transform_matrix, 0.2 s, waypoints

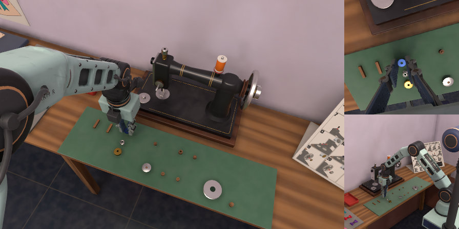R 586 43 47, 5 0 -100, -2 -100 0, 20. Base. Camera 244 -183 750, 53 12 -84, 31 -95 6
matrix: 0.998 -0.023 0.053 0.586 -0.023 -1.000 0.002 0.043 0.053 -0.004 -0.999 0.047; gripper: 0.020
base: 0.000 0.000 0.000

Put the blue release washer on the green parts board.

matrix: 1.000 -0.015 0.003 0.583 -0.015 -1.000 0.005 0.044 0.003 -0.005 -1.000 0.035; gripper: 0.000
